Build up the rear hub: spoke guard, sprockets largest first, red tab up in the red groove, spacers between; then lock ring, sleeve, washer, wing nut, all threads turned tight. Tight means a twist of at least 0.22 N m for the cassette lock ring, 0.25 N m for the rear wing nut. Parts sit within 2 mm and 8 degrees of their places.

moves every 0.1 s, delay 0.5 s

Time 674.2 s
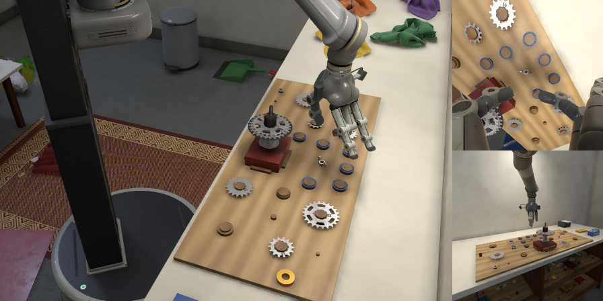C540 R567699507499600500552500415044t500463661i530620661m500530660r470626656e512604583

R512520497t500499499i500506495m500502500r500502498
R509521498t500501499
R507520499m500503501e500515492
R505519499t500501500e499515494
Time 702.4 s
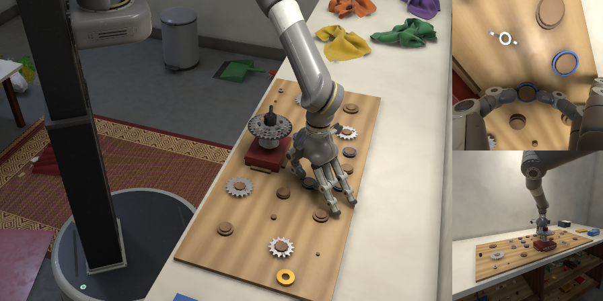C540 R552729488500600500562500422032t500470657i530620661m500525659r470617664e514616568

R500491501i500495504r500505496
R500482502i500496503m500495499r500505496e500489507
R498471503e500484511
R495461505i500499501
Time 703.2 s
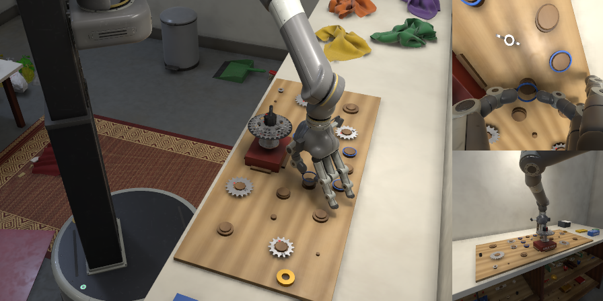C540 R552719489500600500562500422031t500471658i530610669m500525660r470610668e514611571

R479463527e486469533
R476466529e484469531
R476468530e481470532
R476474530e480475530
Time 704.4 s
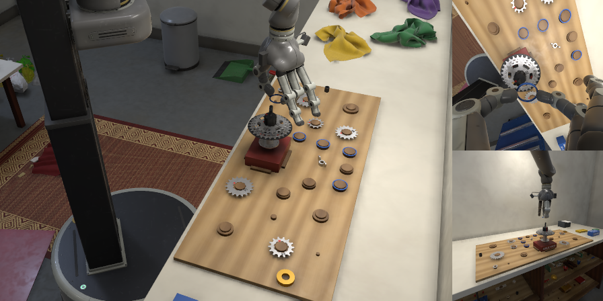C540 R529680518501600499562499422031t500471658i530608668m500525660r470610668e498577606

hold
R500501501
hold
hold
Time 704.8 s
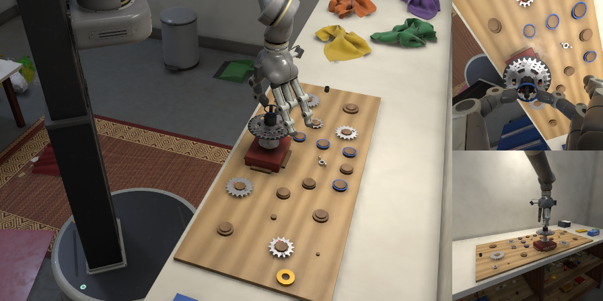C540 R527692520500600500562500422031t500471658i530608668m500525660r470610668e500585607

R500502500
R499503501
R499504501
R500505501
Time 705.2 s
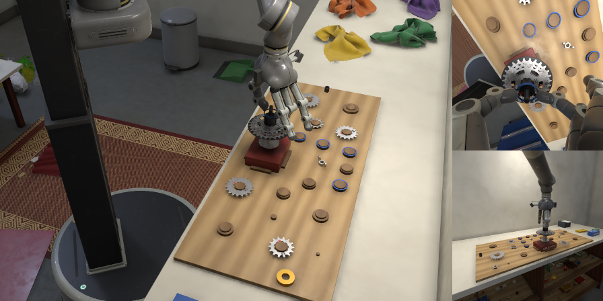C540 R527693520500600500562500422031t500471658i530608668m500525660r470610668e500585607

R500506500
R500507500
hold
hold
hold
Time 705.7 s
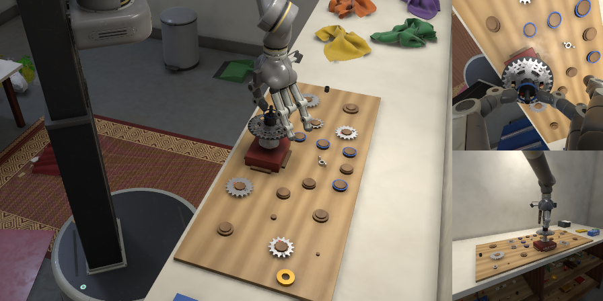C540 R527694520500600500562500422031t500471658i530608668m500525660r470610668e500586607

R500508501
R500515501
R500514500
R500509501
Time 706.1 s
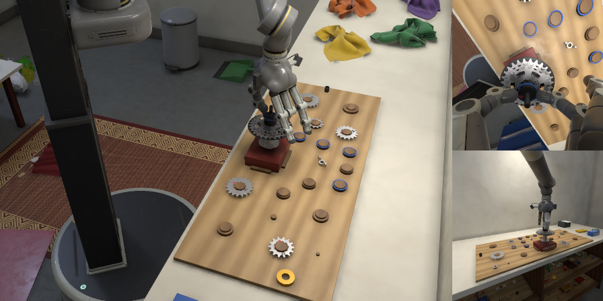C540 R527696520500600500562500422031t500471658i530608668m500525660r470610668e500587606

R500505501
hold
hold
Rt500501499m500498499r500503498
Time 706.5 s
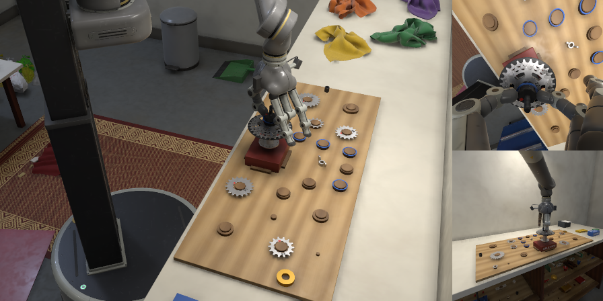C540 R527699520500600500562500422031t500471658i530608668m500525660r470610668e501590606

R500501501t500500501m500499500r500501500
R500499501t500498500m500502500e499501502
R500496500t500497500m500503500
R500488500t500495500m500505500r500498501
R500482500t500493500i500505497m500508500r500503498
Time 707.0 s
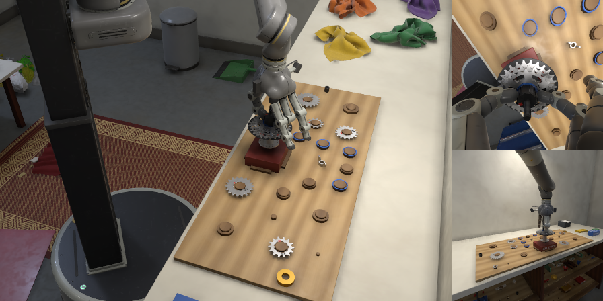C540 R527701520500600500562500422031t500471658i530608668m500525660r470610668e501590606

R500488501i500509494r500509493
R500497500i500512492r500512491
R500501500i500511492r500510492
Ri500507495r500507494
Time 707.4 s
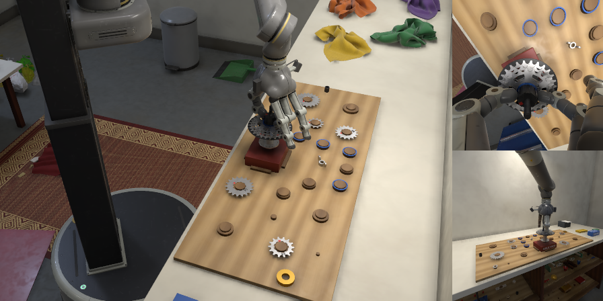C540 R527699520500600500562500422035t500469658i530608668m500527660r470611668e501589606

Ri500504497r500503497
Rt500494507i500497502m500506506r500497502
Rt500477518i500486511m500524517r500487510
Rt500459519i500475516m500543518r500477514
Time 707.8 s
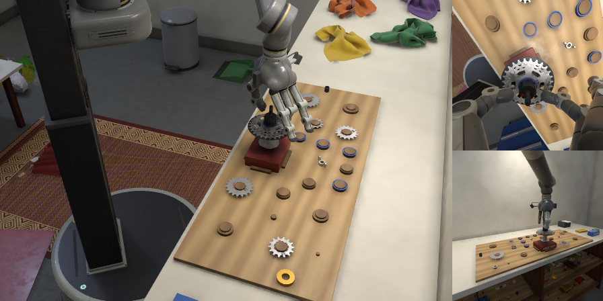C540 R527694520500600500562500422047t500463658i530618662m500534660r470619662e500586607

Rt500452511i500472516m500548511r500480511
Rt500465503i500479511r500486507
Rm500515499r500491503
Rt500492498m500504499r500494502
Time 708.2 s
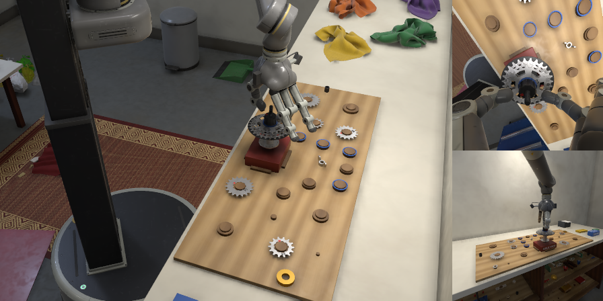C540 R527694520500600500562500422054t500460661i530621660m500538663r470618663e500586607

Rt500497499m500501500
Rt500502499i500495500m500496500r500494501
R500497501t500512499i500487500m500488500r500487500
R501493501t500512500m500488500r500487500
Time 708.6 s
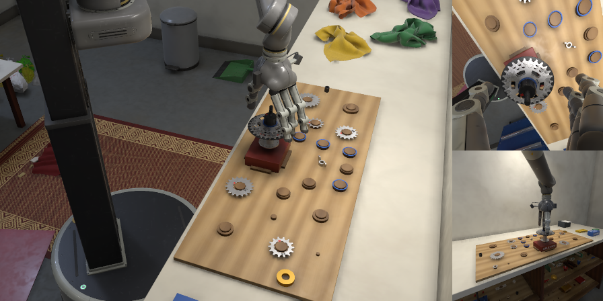C540 R527694520500600500562500422152t500412677i530593677m500589678r470596676e500586606

R503493505500497500500t500511500i500489500m500489500r500489500
R505496509500493500500t500508500i500489500m500489500r500489500
R507499514500491500500t500506500i500488500m500489500r500488500
R509502518500491500500t500506500i500489500m500489500r500488500e492501513
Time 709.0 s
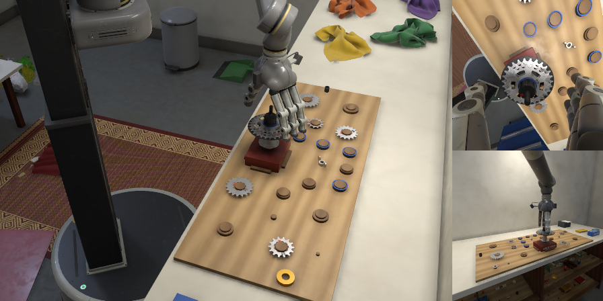C540 R527694520500600500562500422152t500410676i530588678m500588678r470588678e500586607

R512505522500492500500t500506500i500489500m500489500r500488500
R514508525500492500500t500507500i500488500m500489500r500488500
R514510527500491500500t500508499i500488500m500489500r500488500
R515511528500491500500t500509499i500488500m500489500r500488500
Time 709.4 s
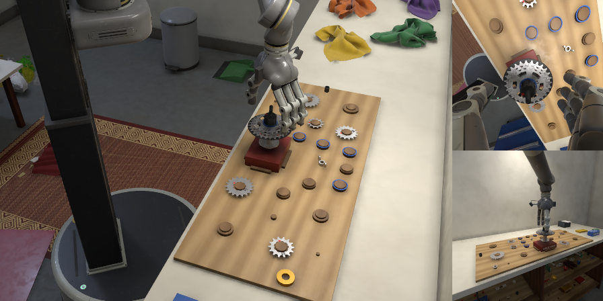C540 R528691522500600500568500426126t500423676i530573678m500572678r470572678e498583609

R515511528500492500500t500510499i500488500m500488500r500488500
R515511528500492499500t500510500i500489500m500488500r500495500
R515511528500492499500t500511500i500495500m500495500r500495500e491507512
R515511528500492500500t500511500i500496500m500496500r500497500e492509511
